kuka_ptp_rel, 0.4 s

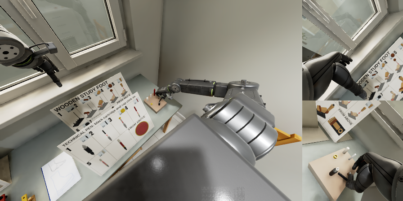R joints 4 69 -33 98 66 -29 -5, 443 -376 81, 0 0 -100, 92 39 0, 7, tips 14 25 90, 15 54 91, 5 36 62, -8 34 56, -18 33 50. L joints 123 29 -112 101 81 -67 74, 564 75 442, 0 0 -100, -100 0 0, 81, tips 13 10 103, 18 -89 104, 3 -90 105, -11 -90 102, -24 -88 86. Torso joints 791. Base. Head -36 55. Camera 112 -44 710, 46 -33 -82, -59 -81 0

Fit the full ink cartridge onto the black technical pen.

R: PTP_REL {A1 0.63, A2 -2.90, A3 -1.31, A4 -3.44, A5 0.04, A6 1.15, A7 -2.69}
R: GRIP(7.5)
